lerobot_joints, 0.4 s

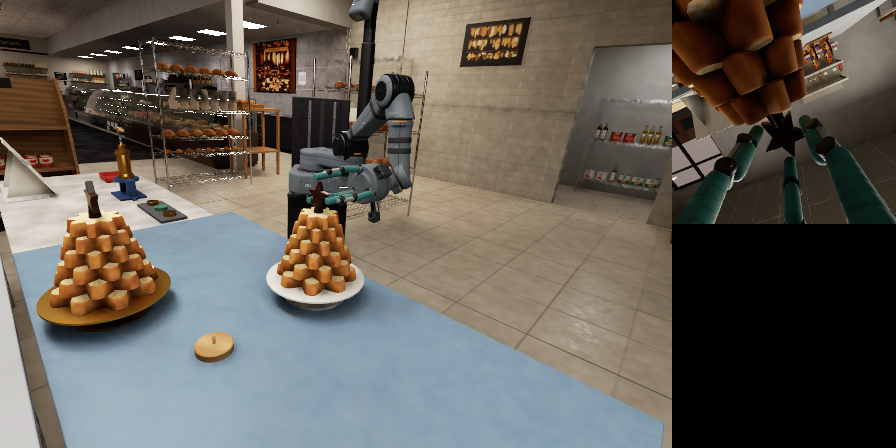R joints -50 23 45 129 -142 107 121, 628 45 1057, 72 -70 0, 66 68 -32, 55. Torso joints 727. Camera 1381 80 1249, -94 0 -33, -2 100 6
{"j1.pos": -49.9, "j2.pos": 22.6, "j3.pos": 44.7, "j4.pos": 129.0, "j5.pos": -142.2, "j6.pos": 106.6, "j7.pos": 121.4, "grip.pos": 43, "t1.pos": 727.4}

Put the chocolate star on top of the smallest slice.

{"j1.pos": -51.1, "j2.pos": 22.3, "j3.pos": 44.3, "j4.pos": 129.8, "j5.pos": -140.9, "j6.pos": 107.0, "j7.pos": 121.5, "grip.pos": 43, "t1.pos": 727.4}
